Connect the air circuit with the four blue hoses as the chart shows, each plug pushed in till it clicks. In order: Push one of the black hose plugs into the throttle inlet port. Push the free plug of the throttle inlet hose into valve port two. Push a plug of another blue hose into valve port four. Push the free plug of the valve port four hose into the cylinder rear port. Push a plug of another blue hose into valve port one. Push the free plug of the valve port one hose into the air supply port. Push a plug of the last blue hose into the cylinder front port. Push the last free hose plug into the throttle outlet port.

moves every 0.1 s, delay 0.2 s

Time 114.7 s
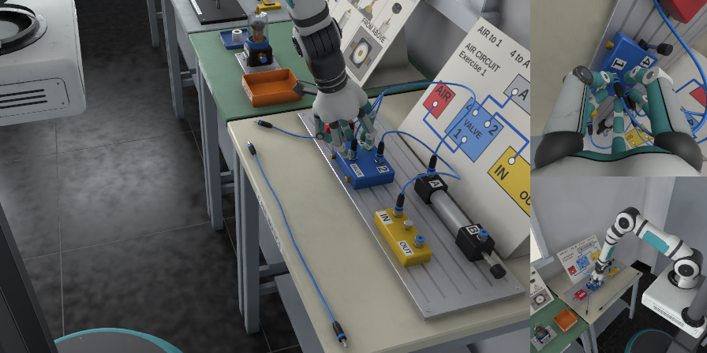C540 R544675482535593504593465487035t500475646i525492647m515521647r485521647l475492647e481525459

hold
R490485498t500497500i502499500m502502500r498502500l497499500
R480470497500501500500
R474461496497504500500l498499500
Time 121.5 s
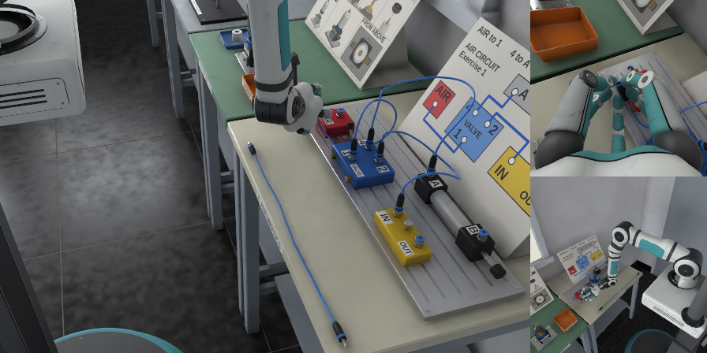C540 R525678519533554578560552439022t500482646i518495646m512515646r488515647l482494646e486545461

Rr507499498
hold
hold
R502501500m492499498
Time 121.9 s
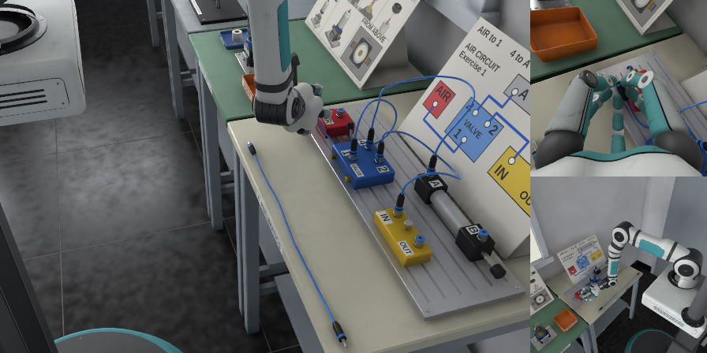C540 R525678519533554578560552439021t500482646i518495646m512515647r488515647l482494646e486545461

R506506500t500499500m493499498r507500497
R507508500t500496500i504498500m495502498r505504498l496499500
R504506500t500496500m495503498r504505498
R503503500m496504498
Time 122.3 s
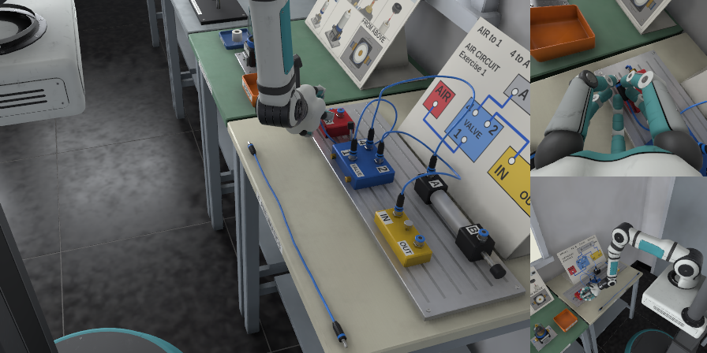C540 R527680520533554578560552439022t500481646i518494646m512515647r488515646l482494646e487547461

R504503499r504505499
R504503499m497506500r504506500
Rm497506501r505506501
Rm498505502r503503501
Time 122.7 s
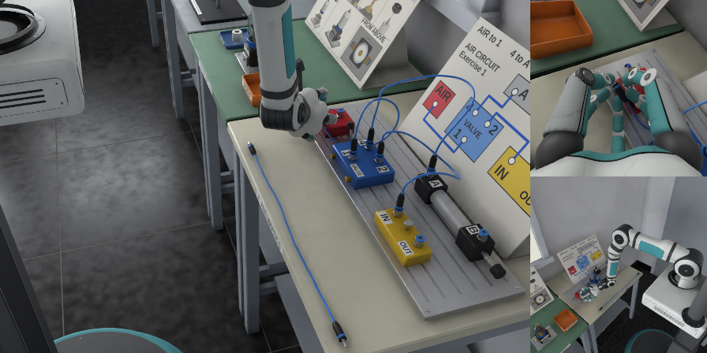C540 R528682520533554578560552439027t500477646i521493646m511516645r487517645l479493646e487549461

Rm498506502
Rm499506502
Rm499507502r502503501
Rm499507503
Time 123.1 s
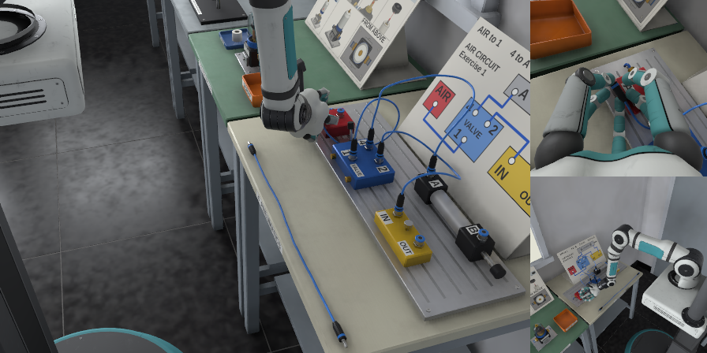C540 R528682520533554578560552439027t500477646i521493646m511517645r488519645l479493646e487550461

Rm500508503r501503502
Rt500503500i498501500m500501502r500499501l503501500
Rt500505500i496502500m499498501r501496501l504501500
Rr501496500
